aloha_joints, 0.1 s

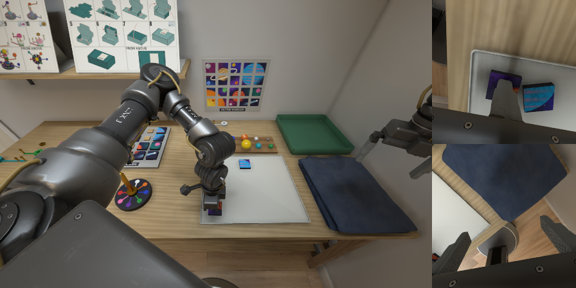R joints 125 20 -125 83 -72 35 149, 589 -232 271, 0 0 -100, 0 -100 0, 110. L joints 96 24 -119 133 -66 -13 131, 363 186 34, 0 0 -100, 90 44 0, 0. Torso joints 707. Base. Head 29 43. Camera 123 40 609, 64 35 -68, 48 -88 0
[1.682, 0.416, -2.083, 2.320, -1.150, -0.229, 2.285, 0.00, 2.174, 0.345, -2.188, 1.455, -1.255, 0.604, 2.600, 1.00, 0.707, 0.000, 0.000, 0.000, 0.499, 0.751]

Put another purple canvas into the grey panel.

[1.664, 0.416, -2.089, 2.309, -1.147, -0.247, 2.274, 0.00, 2.174, 0.345, -2.187, 1.455, -1.256, 0.604, 2.601, 1.00, 0.707, 0.000, 0.000, 0.000, 0.498, 0.751]
